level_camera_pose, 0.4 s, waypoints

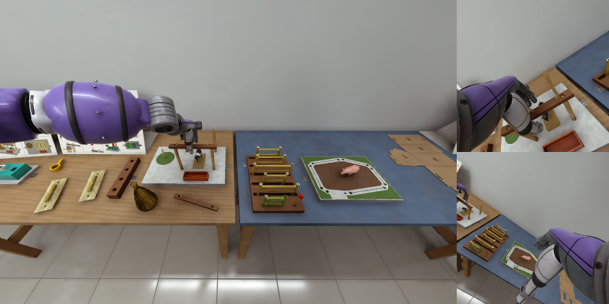R 401 79 119, 0 100 0, 0 0 100, 96, tips 15 -12 123, 21 106 124, 4 106 125, -13 107 122. L -135 383 426, 5 100 2, 1 2 -100, 43, tips 14 -18 125, 24 -76 126, 7 -75 126, -10 -40 65. Base. Head 0 45. Camera 550, 0 70 71, 100 0 0
R600520280500600500500500600096t500500500i500500500m500500500r500500500 L466596356505600502501502400043t500500500i500500500m500500500r500500500 B500500500 E500500

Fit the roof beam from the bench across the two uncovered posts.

L466592356i500501500r500500501
